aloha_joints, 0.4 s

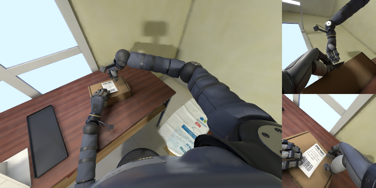R joints 73 20 -77 86 53 -63 39, 609 22 944, -3 6 -100, 88 48 0, 24, tips 15 27 124, 21 66 125, 4 67 126, -13 67 122, -28 69 109. L joints -10 1 -6 104 -52 27 53, 526 78 918, 86 -42 -29, -23 19 -95, 0, tips 16 -42 123, 21 -52 125, 4 -56 125, -12 -53 121, -28 -51 109. Torso joints 704. Base. Head -16 54. Camera 121 -20 1406, 56 -16 -81, -28 -96 0
[-0.174, 0.015, -0.111, 1.812, -0.907, 0.470, 0.917, 0.00, 0.016, -0.042, 0.123, 0.021, -0.052, 0.125, 0.004, -0.056, 0.125, -0.012, -0.053, 0.121, -0.028, -0.051, 0.109, 1.266, 0.350, -1.343, 1.501, 0.933, -1.104, 0.687, 0.25, 0.015, 0.027, 0.124, 0.021, 0.066, 0.125, 0.004, 0.067, 0.126, -0.013, 0.067, 0.122, -0.028, 0.069, 0.109, 0.704, 0.000, 0.000, 0.000, -0.281, 0.944]

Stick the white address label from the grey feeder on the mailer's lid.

[-0.166, 0.042, -0.138, 1.825, -0.877, 0.433, 0.906, 0.04, 0.016, -0.038, 0.124, 0.021, -0.056, 0.125, 0.004, -0.060, 0.125, -0.012, -0.057, 0.121, -0.028, -0.055, 0.109, 1.218, 0.262, -1.372, 1.465, 0.785, -1.136, 0.911, 0.26, 0.015, 0.027, 0.124, 0.021, 0.067, 0.125, 0.004, 0.067, 0.125, -0.013, 0.067, 0.122, -0.028, 0.068, 0.109, 0.704, 0.000, 0.000, 0.000, -0.280, 0.943]
